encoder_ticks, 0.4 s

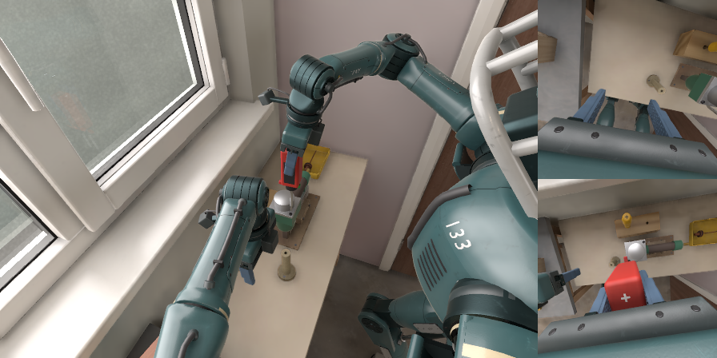R joints 106 30 -82 105 -82 97 -115, 436 -79 357, 17 4 -98, 19 -98 0, 42. L joints 104 36 -101 109 100 -84 78, 419 117 244, 0 0 -100, 11 -99 0, 74. Torso joints 383. Base. Camera 203 372 817, 39 -59 -71, -87 -50 -7
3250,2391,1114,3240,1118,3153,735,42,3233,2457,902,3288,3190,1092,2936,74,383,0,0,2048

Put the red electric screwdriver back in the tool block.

3254,2417,1121,3301,1127,3158,806,32,3233,2457,901,3288,3189,1092,2936,74,384,0,0,2048
